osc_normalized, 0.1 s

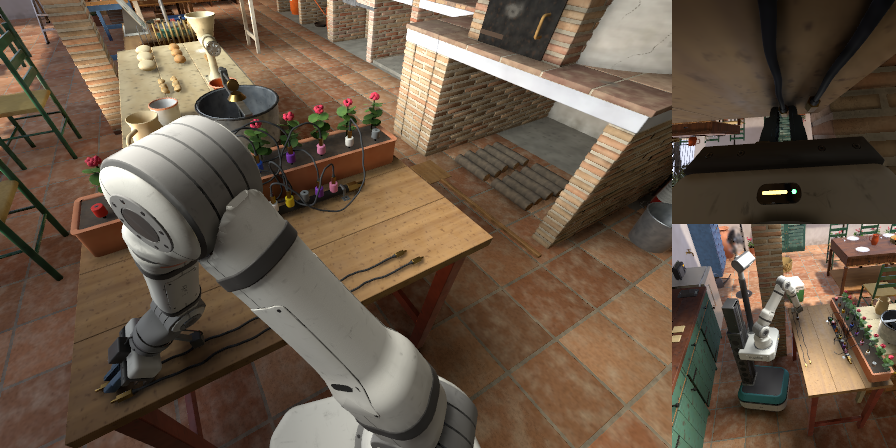R 295 506 815, -19 75 -64, -97 -25 0, 13. Base. Camera 2 130 1447, 68 -16 -71, -23 -97 0

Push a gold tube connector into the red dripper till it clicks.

[0.001, 0.001, 0.012, 0.000, 0.000, 0.000, 1.00, 0.000, 0.000, 0.000]
